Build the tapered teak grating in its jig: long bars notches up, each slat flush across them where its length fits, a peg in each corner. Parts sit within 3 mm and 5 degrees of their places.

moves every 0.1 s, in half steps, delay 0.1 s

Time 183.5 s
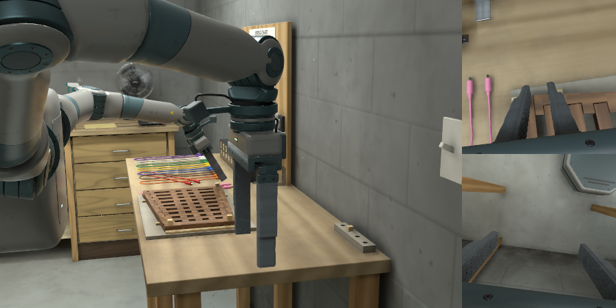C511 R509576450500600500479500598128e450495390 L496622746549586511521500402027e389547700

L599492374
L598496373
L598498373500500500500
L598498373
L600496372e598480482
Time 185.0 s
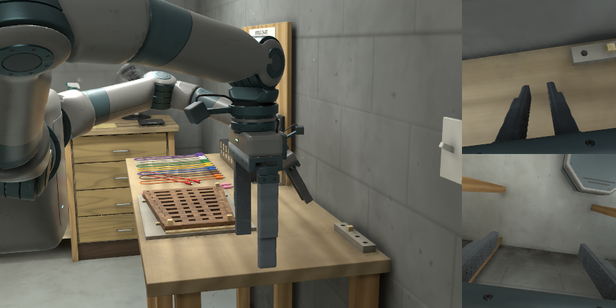C511 R510576450500600500479500598128e450495390 L562621665549587512522501402027e450536678

L597500375
L592504382
L581508395
L561518421
L538520447500498498500e548522443
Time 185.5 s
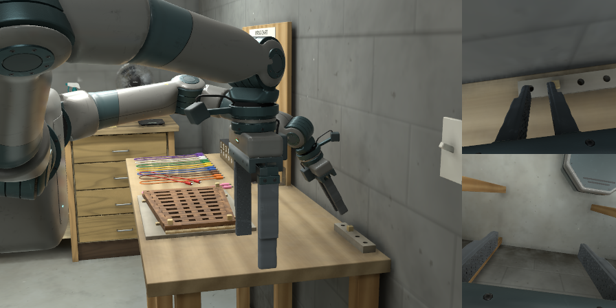C511 R510577449500600500479500598128e450495390 L582623641548587512522501402027e470540659

L518516475e525514467
L506506490e514506482
L500500500
hold
hold
hold
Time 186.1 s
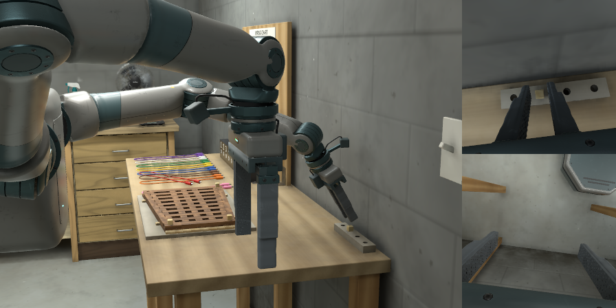C511 R510577449500600500479500598128e450495390 L584625638549586512523500403027e473541655

hold
L495498505
hold
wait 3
L498510500
L496522501
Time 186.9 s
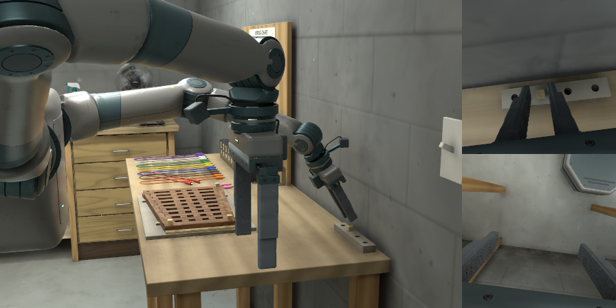C511 R510577449500600500479500598128e450495390 L584625638549586512523500403027e473541655

L496530499
L496528501
L498526500
L498520500
L498514500
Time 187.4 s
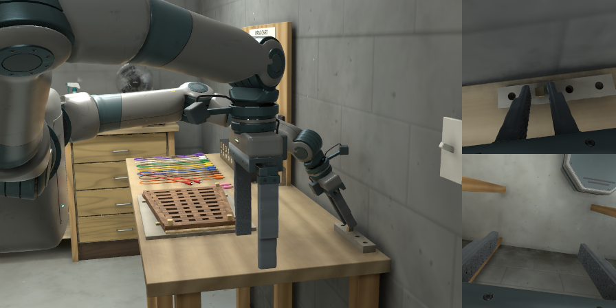C511 R510577449500600500479500598128e450495390 L584631638549586512523500403027e474545655

L496506501500500500473
hold
hold
hold
L498496500
L498484500
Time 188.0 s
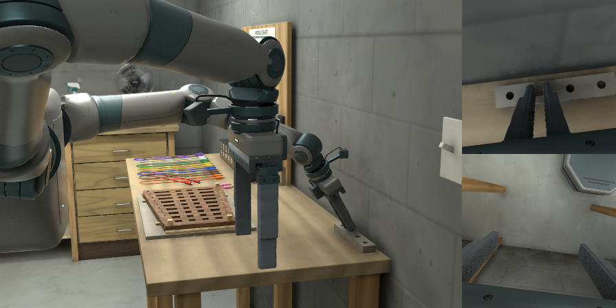C511 R510577449500600500479500598128e450495390 L584633638549586512523500403014e474545655

L498468500
L496454501
L493446504
L475436515
L450432533500496500500
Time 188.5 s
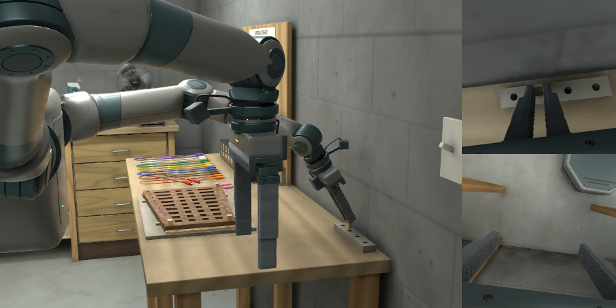C511 R510577449500600500479500598128e450495390 L583624639549586512523501403014e472540657

L417442558500486500500e438448565
L387462577498476500500e424454577
L370482590498468500500
L363494596499464502500
L361500596500462502500
